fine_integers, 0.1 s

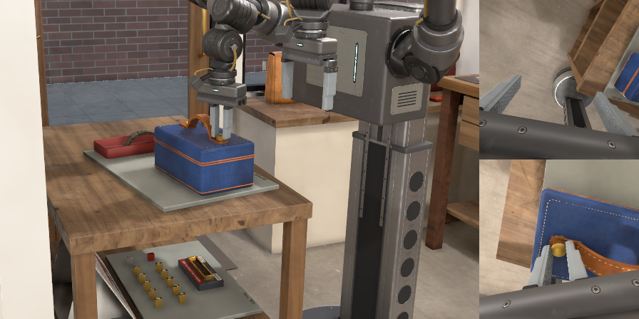R 503 13 150, 0 0 -100, 38 -92 0, 21. L 505 311 292, 0 0 -100, 0 -100 0, 110. Base. Camera 1416 1322 586, -57 -77 -30, -81 59 2
50333,1303,14972,30796,6107,-62,2116,50483,31062,29164,31411,-1,-5,11000,0,0,0

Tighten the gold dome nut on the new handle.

50354,1309,15055,30678,7065,-64,3616,50499,31076,29153,31412,0,-4,11000,3,1,-1
